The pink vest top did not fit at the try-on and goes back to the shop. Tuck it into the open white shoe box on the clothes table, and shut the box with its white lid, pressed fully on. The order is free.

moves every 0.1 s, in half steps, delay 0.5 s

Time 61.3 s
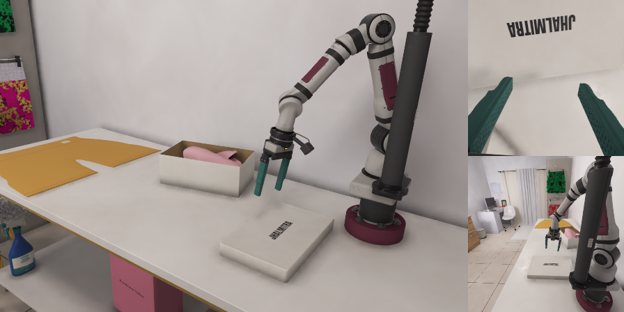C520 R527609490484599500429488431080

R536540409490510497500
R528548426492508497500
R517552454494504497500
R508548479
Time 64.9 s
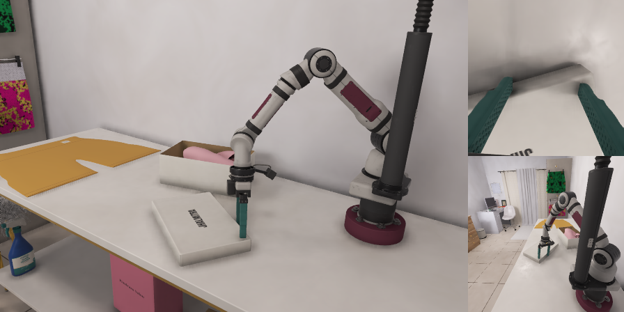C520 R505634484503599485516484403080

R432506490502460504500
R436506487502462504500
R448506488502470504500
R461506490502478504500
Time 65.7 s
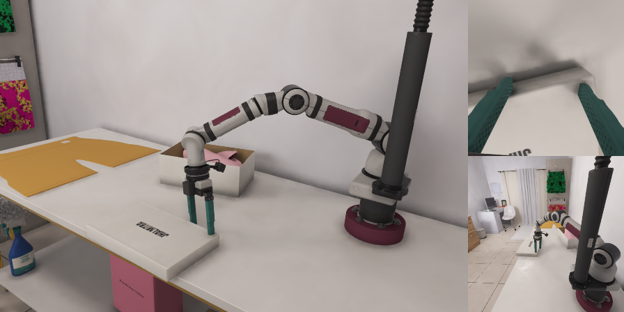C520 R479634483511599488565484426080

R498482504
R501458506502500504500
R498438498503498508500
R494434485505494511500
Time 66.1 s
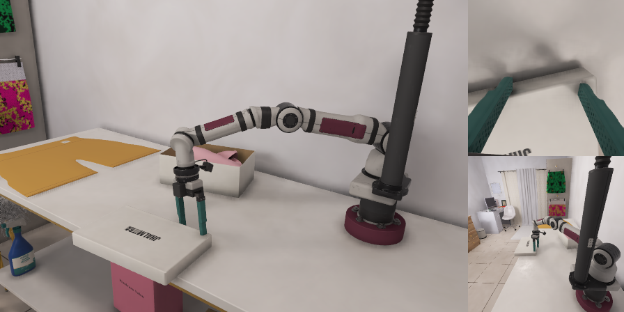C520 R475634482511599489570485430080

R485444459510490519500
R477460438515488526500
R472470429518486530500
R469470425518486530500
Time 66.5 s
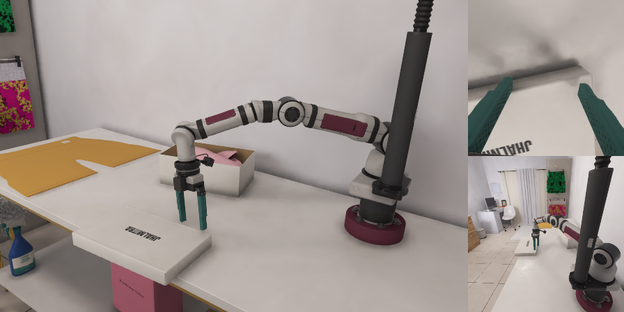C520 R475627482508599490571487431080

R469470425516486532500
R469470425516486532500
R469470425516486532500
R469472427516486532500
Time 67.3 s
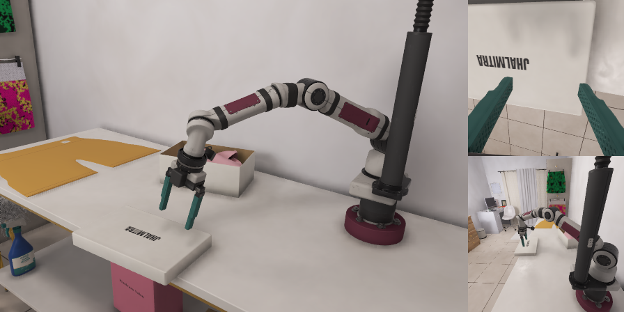C520 R464611456469595510579531446080

R478512452516486532500
R481518456516486532500
R481522460516486532500
R482526462518484532500
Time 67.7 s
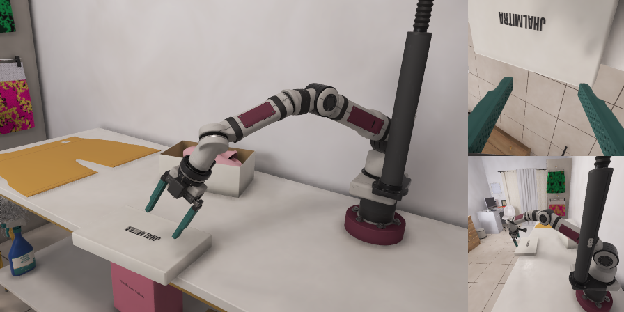C520 R459608443447583516574554460080

R484528462518484532500
R486526463516486530500
R488520469511488527500
R491516477508492521500
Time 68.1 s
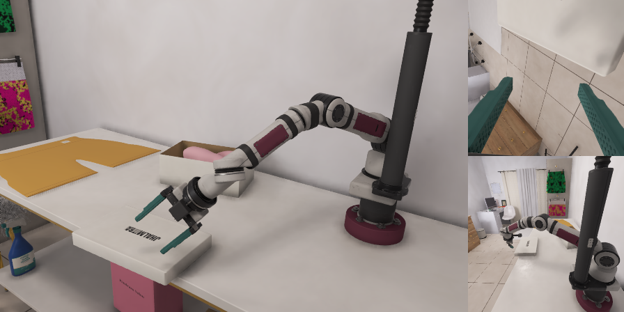C520 R455611433428567519562574474080

R495508489505496511500
hold
hold
hold
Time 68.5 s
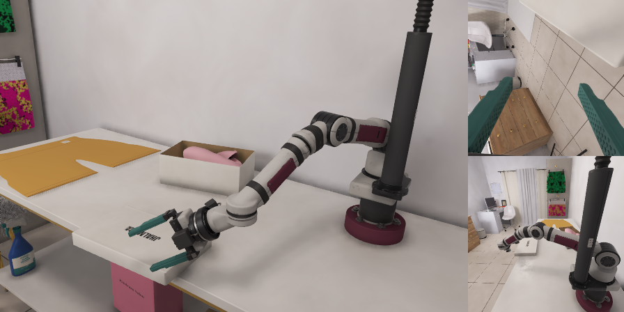C520 R452616425414549517547587489080

hold
hold
R498520502
R498538502
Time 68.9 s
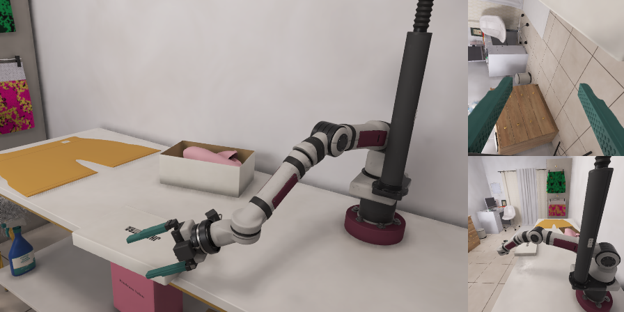C520 R452617424412544517543590491080

R498548502
R500550502
R500550502
R500550502
R499548506500502500500
R500542514500506500500
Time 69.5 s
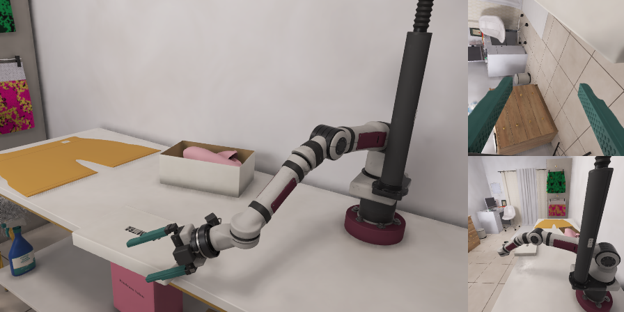C520 R451622424412544517543590491080

R501530528500512500500
R503514540500518500500
R503506546500522500500
R505504546500522500500
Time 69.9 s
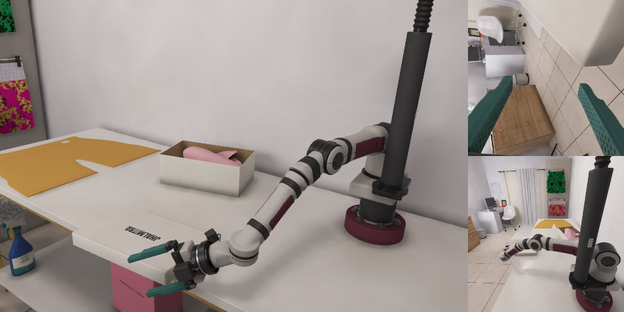C520 R451633424412544517543590491080

R505502542500520500500
R504500536500518500500
R503502522
hold
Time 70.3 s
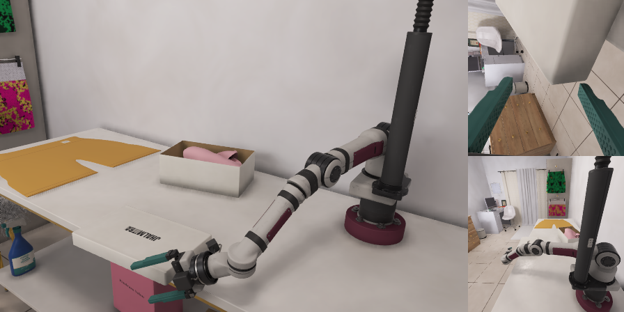C520 R451638431414544526542590487080

hold
hold
R500498500500500500460
R500496500500500500460
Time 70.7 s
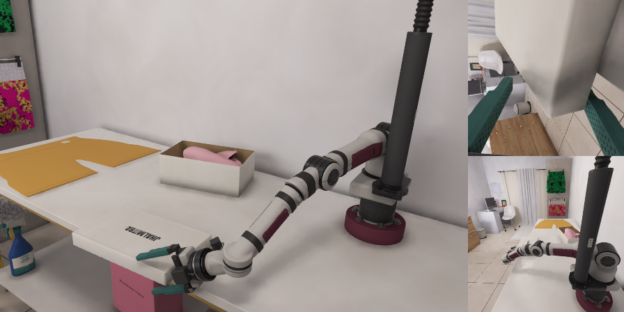C520 R452638439418544537540590481080

R500496500500500500460
R500496500500500500460
R502500502500502500490
R500500502498502498490
R498484504498502498490
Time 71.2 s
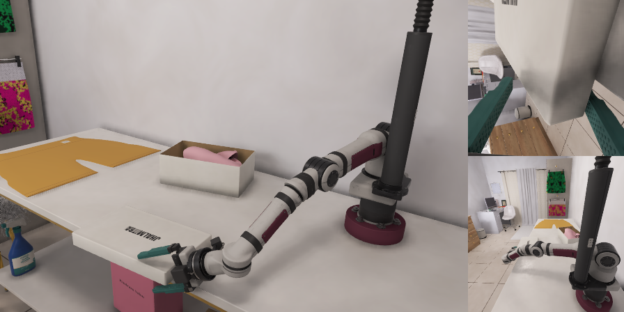C520 R452638439418544537540590481073

R494464505500502502490
R491440507501502508490
R489424509503502512490
R487412514503502512490
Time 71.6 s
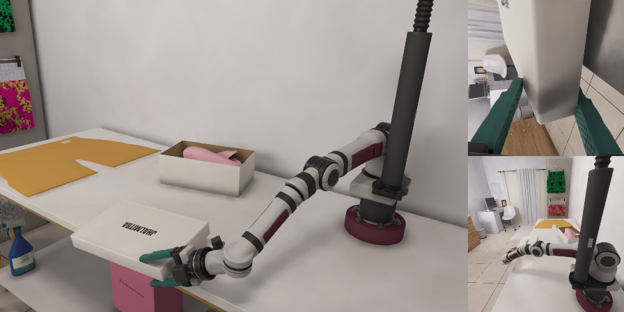C520 R452637439417541538537591483054

R486406516505500511490
R485412530502498502490
R487418544499496492490
R489428560496494482490
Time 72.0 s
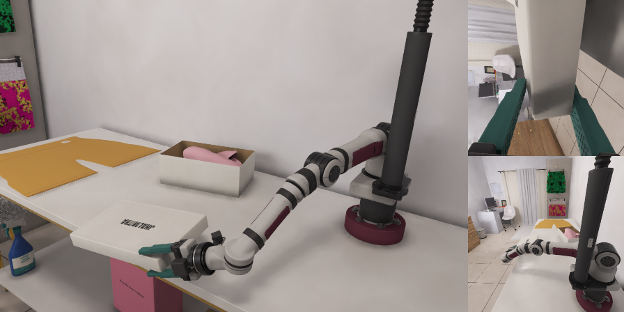C520 R451629439415535539532594486045

R490434568495492476490
R492440573493490475500
R497446577493488475500
R501454582491486477500
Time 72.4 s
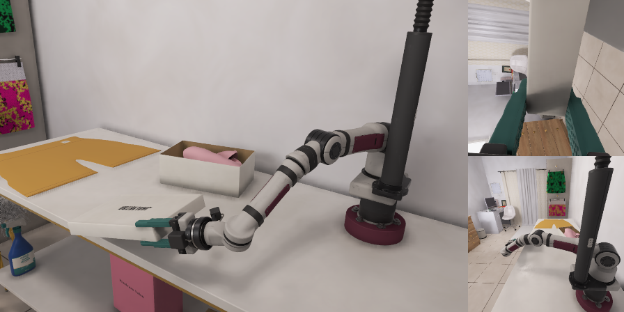C520 R448609444412528539526596489035

R506460586491486477500
R512464587492484481500
R518468588492482485500
R524474588491480489500
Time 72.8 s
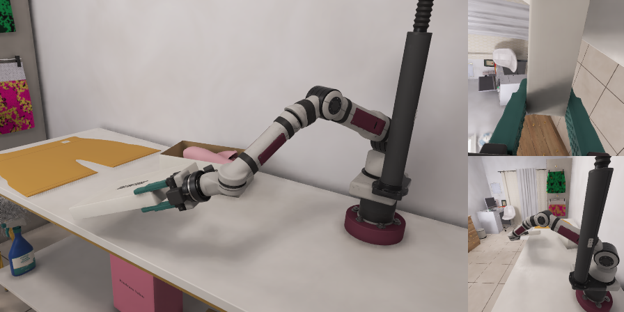C520 R446596458415544530542590487035

R530478587491478491500
R534480587492476499500
R538482582491476505500
R538488570493482507500
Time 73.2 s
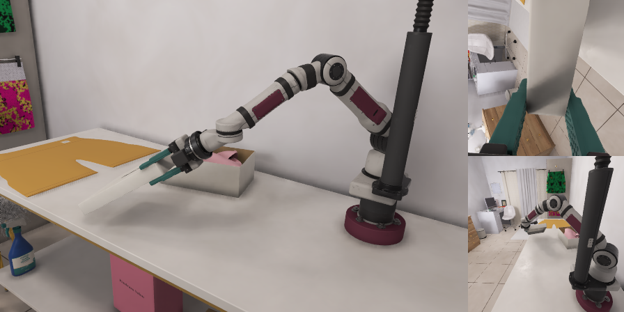C520 R447588476420558517556582488035

R533490559499494508500
R528492555503500510500
R534490565502500514500
R543490574500498518500
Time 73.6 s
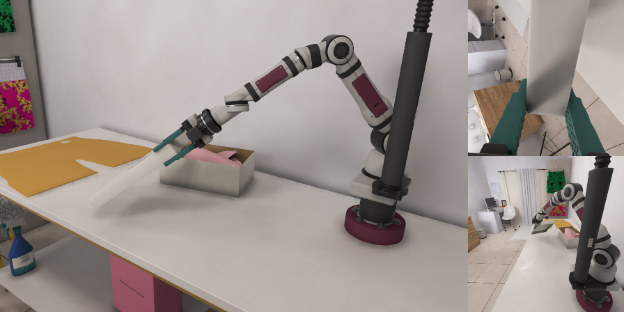C520 R454583494421561498561579492035

R548490581501500522500
R548496583501506524500
R548500583503512524500
R552506583503516524500
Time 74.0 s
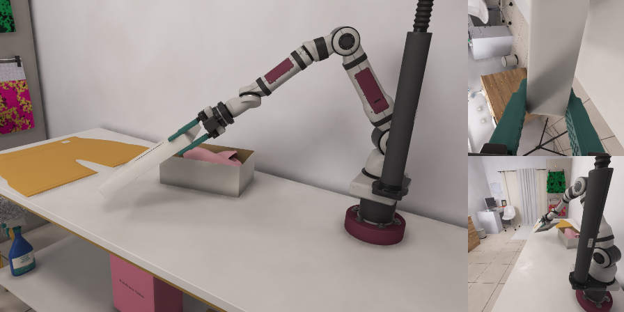C520 R461580507417555492556583494035

R554514580503518524500
R554522580503520522500
R555530578502522520500
R555536572502524520500
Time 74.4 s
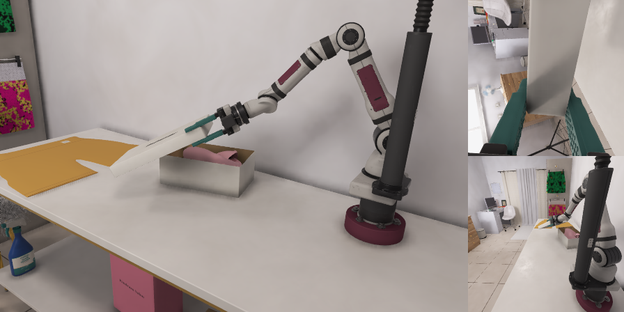C520 R470579524409541494541591494035

R551542561500524518500
R548544551500520516500
R539540538500516514500
R527532525499510510500
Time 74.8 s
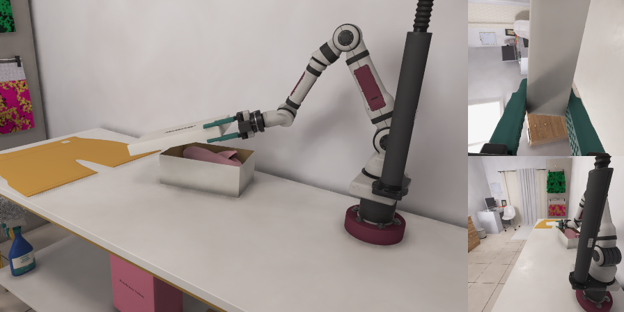C520 R482581541403525507524597492035

R514520513499506506500
hold
hold
hold
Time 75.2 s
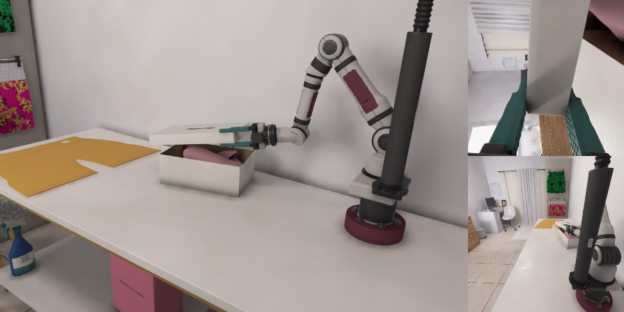C520 R493589553403512522510599491035

hold
hold
R498504502500498500500
R497510506498496500500
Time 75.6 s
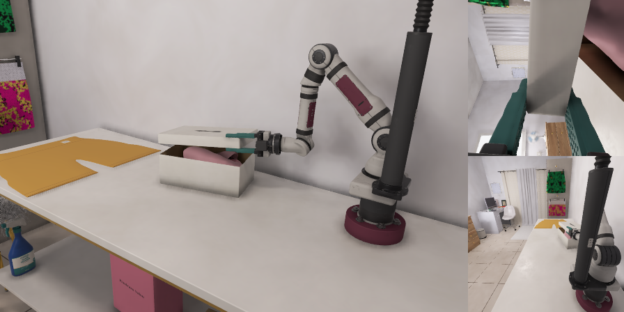C520 R495592556404508526506599490035

R497514508498494498500
R497518506498494498500
R498522502
R500522500500500498500
R503516494
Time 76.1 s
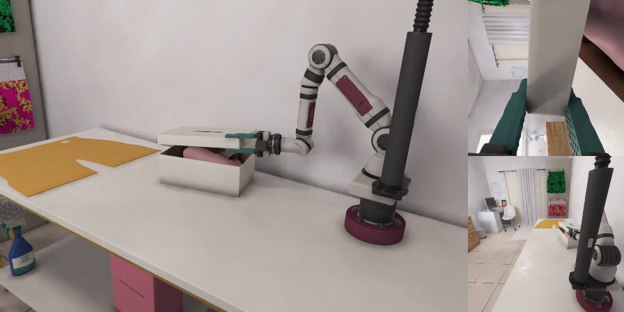C520 R495593556403508525506599489035

R505506489500500498500
R506500485
R506500485
R503502490502500500500
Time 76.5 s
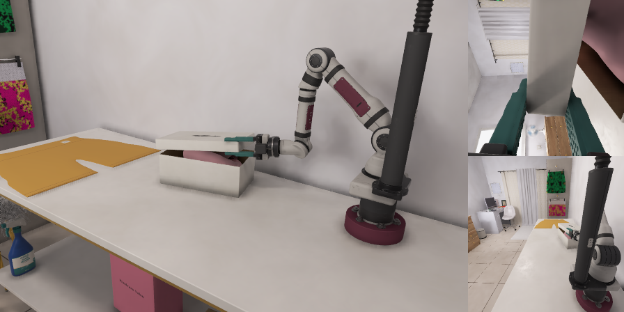C520 R494598557403510522507599488035

R501506494504498500500
R502510496506498495500
R500512498507496493500
R500516498505498491500
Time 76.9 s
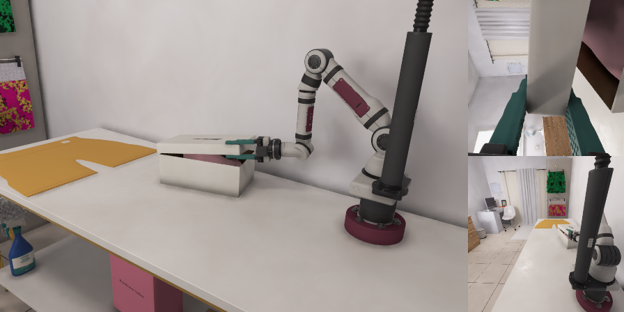C520 R495598555403511522508599488035

R498516498505498491500
R498514500503498494500
R498510502501498494500
hold
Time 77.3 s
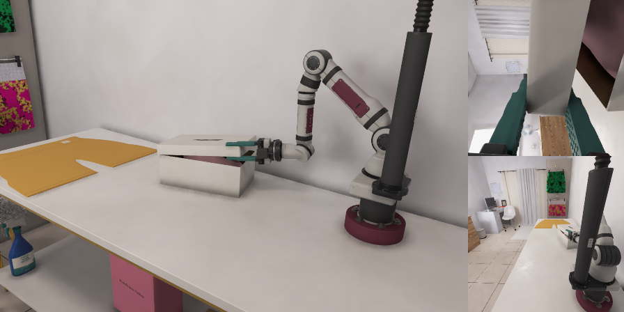C520 R496600553403512522510599491035

hold
hold
R500500500500502500510
R500500500500502500508
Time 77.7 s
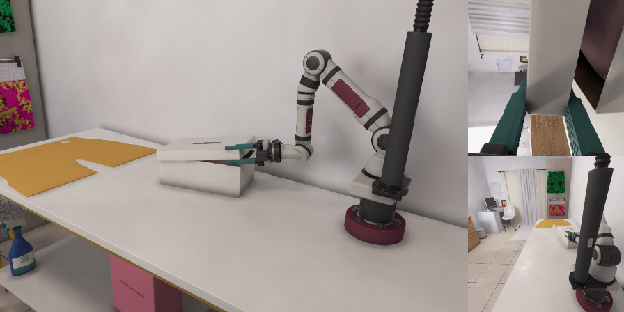C520 R495603553403516521515599494035

hold
hold
R506500497500500502500
R517498494503500506500
R525498491503500508500
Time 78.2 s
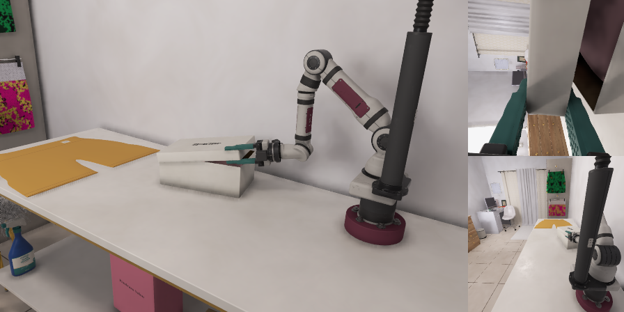C520 R495603553404518521517598494042

R529498491503500510500
R529498491503500510500
R529498489503500510500
R527498491503500510503
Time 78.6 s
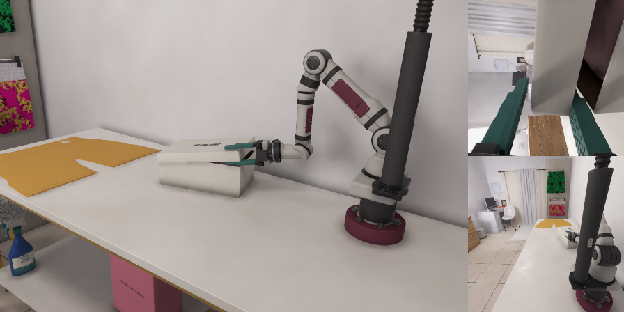C520 R496603553404517521516599494043

R527498491503498510500
R529498491503498510500
R529498491503500510500
R521498492503500508500
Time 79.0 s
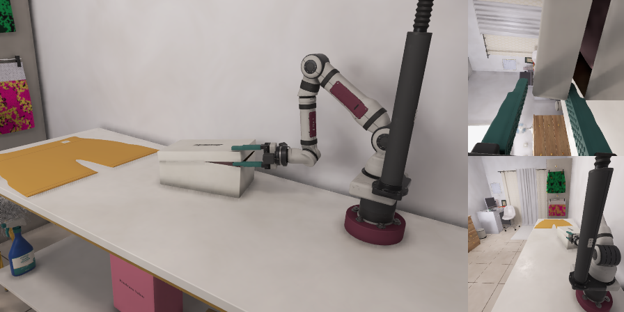C520 R502603551403510522510599497043

R509500495
hold
hold
R502506518497500494506
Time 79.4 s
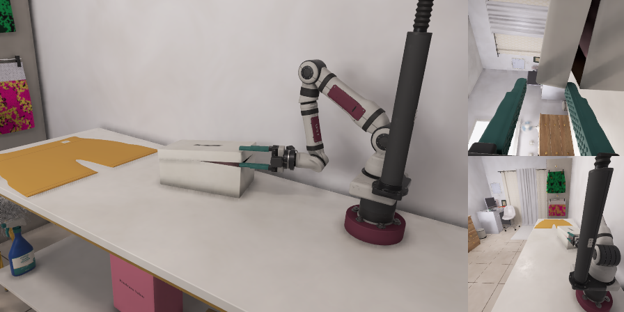C520 R508602549402504521504600499046

R506512536495500489512
R509514541494500483500
R509514541494500481512
R507516543494500481500
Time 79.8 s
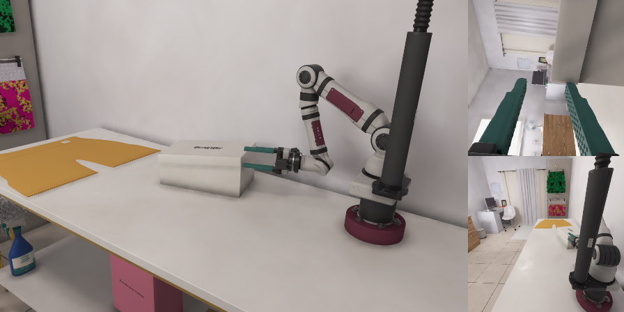C520 R510602548402501521501600500046

R509516545494500481507
R509516545494500481500
R509516543494500481508
R509516543494500479500
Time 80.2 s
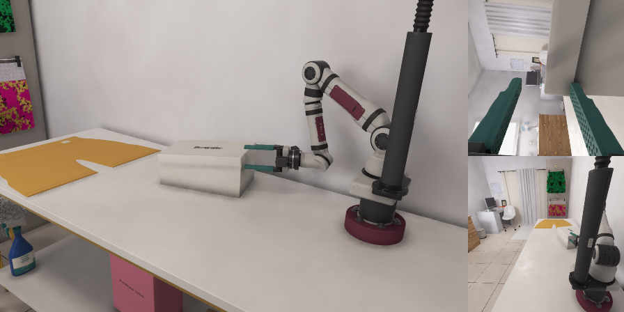C520 R512604555403510521509600496065

R511516541494500481500
R508516531496500486500
R504518518499500492500
R501518506
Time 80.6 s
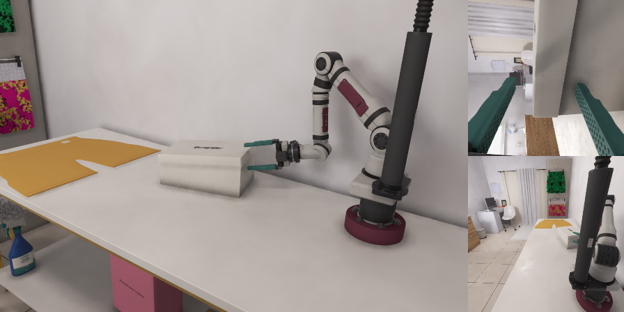C520 R513607563404521520520598493072

R500516502500502500500
R498512500501502506500
R496506500503500512500
R494506501504500516500
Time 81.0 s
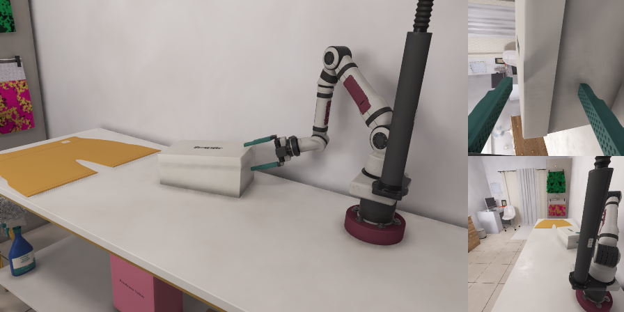C520 R515611571408534518533594489080

R492506501506500515500
R492506503506500515500
R494506501506500515500
R494506501504500516500
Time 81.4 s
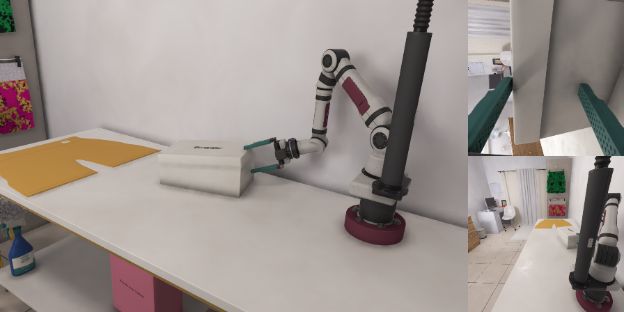C520 R514613572407531519530595490080

R492506501504500516500
hold
R496508500
hold
